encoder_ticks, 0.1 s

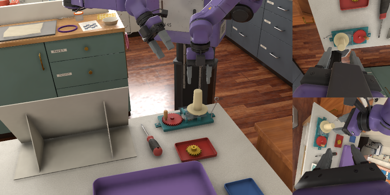R joints 105 47 88 133 -78 -55 128, 387 31 296, 25 65 -72, 26 67 70, 60. L joints 154 25 28 133 -37 -52 93, 364 156 184, 1 0 -100, 35 -94 0, 59. Torso joints 771. Base. Camera 1338 429 730, -76 -39 -52, -43 90 -6
3240,2579,3047,3561,1157,1417,3507,60,3797,2336,2368,3563,1621,1454,3107,59,771,0,0,2048

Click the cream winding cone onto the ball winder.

3240,2579,3047,3561,1157,1416,3508,60,3822,2347,2377,3560,1660,1418,3099,59,771,0,0,2048
